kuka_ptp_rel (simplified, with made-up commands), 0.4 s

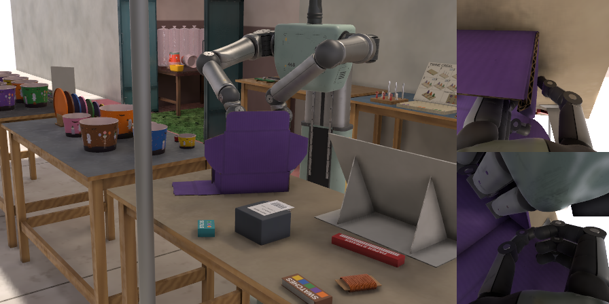R joints 79 13 -104 73 -32 27 34, 543 157 103, -17 74 -65, -49 51 71, 0, tips 0 0 145, 23 11 108, 0 12 108, -23 11 108. L joints 93 8 -128 108 -74 -30 144, 495 127 30, 42 27 -87, -63 77 -7, 3, tips 0 14 143, 23 -9 145, 0 -7 147, -23 -6 146. Torso joints 783. Base. Camera 2153 1114 625, -78 -58 -25, -60 80 1

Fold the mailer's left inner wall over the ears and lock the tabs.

R: PTP_REL {A1 4.86, A2 -10.03, A3 -6.40, A4 -12.69, A5 -6.08, A6 14.37, A7 -5.88}
L: PTP_REL {A1 0.02, A2 -0.07, A3 0.04, A4 -0.02, A5 -0.08, A6 0.06, A7 0.06}
L: GRIP(0.0)
L: SET_thumb({thumb_x 0.0, thumb_y 14.8, thumb_z 7.2})
L: SET_index({index_x 0.0, index_y -5.7, index_z 2.6})
L: SET_middle({middle_x 0.0, middle_y -8.2, middle_z 4.1})
L: SET_ring({ring_x 0.0, ring_y -8.7, ring_z 4.2})
